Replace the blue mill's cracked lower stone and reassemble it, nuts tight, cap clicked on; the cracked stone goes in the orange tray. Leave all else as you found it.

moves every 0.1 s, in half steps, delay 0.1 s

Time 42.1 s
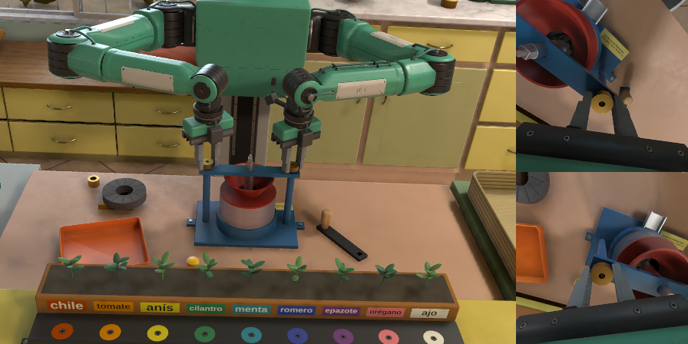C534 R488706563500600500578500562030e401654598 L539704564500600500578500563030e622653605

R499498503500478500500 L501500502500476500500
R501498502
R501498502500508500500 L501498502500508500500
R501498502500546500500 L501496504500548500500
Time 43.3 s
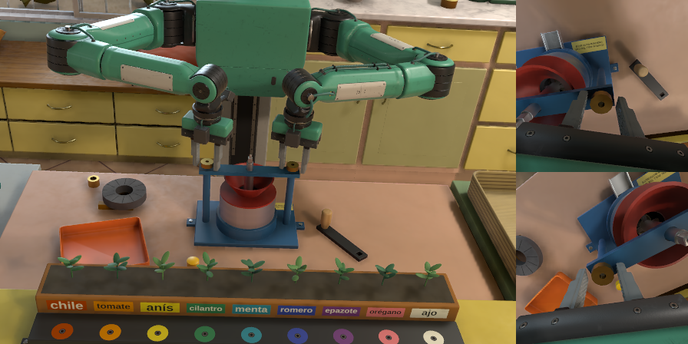C534 R487706563500600500595500469043e401651598 L539705564500600500596500470043e622655605

R499500503499610498500 L499498503500612500500e497504499
R500498500499610498500e503486501 L501498502500610500500
R501496502500612500500 L501498502500610500500
R501496504500612500500 L501498502500610500500
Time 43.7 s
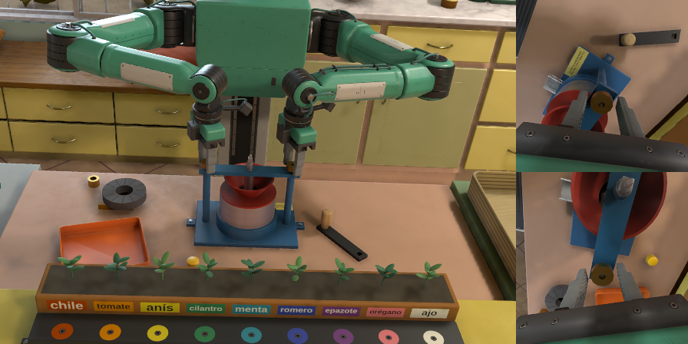C534 R487707563500600500542500409043e401648599 L539705564500600500542500409043e622656605

R501500502499610498500 L501500502500610500500
R500498500499610498500 L499498503500610500500e497504499
R499498503500610500500e504486501 L499498503500610500500
R499498504500610500500 L501496502500610500500
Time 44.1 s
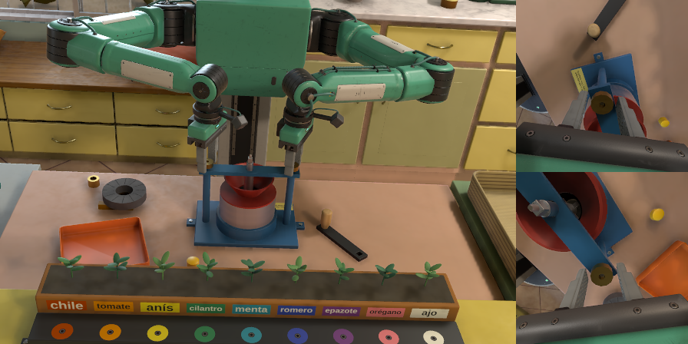C534 R487706562500600500451500413043e401646599 L539705564500600500452500412043e622658605

R501498504500610500500 L501498502500610500500
R501500502500610500500 L501500502500610500500
R500498500499610498500e506486500 L501498502501610502500
R501498502499610498500 L501498502501610502500
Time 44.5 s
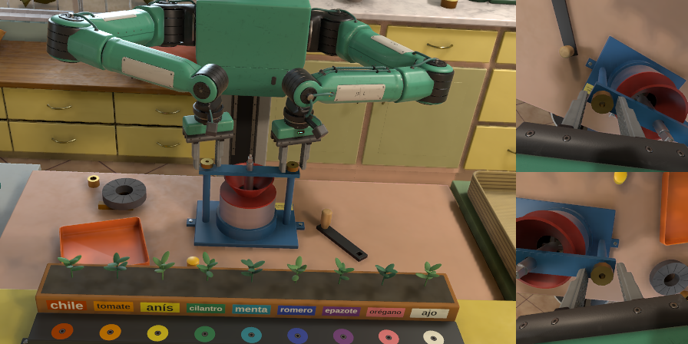C534 R487706563500600500405500467043e402643599 L539705564500600500406500466043e622659605

R499498503500610500500 L499498503500610500500e497502499
R501498502500610500500e505482503 L499498503500612500500
R501498502502602499500 L501498502500604500500
R501496502500564500500 L501498502500564500500
